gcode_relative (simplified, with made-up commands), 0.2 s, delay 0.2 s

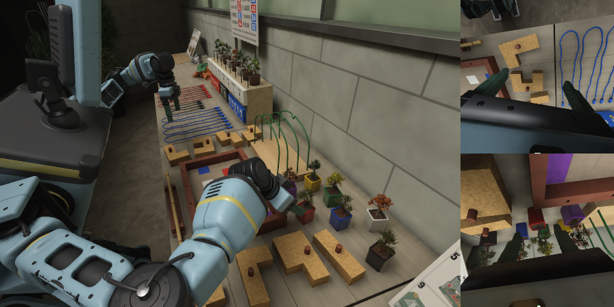R 656 -246 99, 64 10 -77, -14 99 0, 64. L 411 333 189, 0 -1 -100, 36 93 -1, 110. Base. Camera 385 -657 601, 21 80 -56, 95 -30 -8

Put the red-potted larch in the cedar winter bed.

T1 G91 G1 X9.9 Y1.1 Z-12.0 A-0.2 B-0.4 C0.5 S64.4
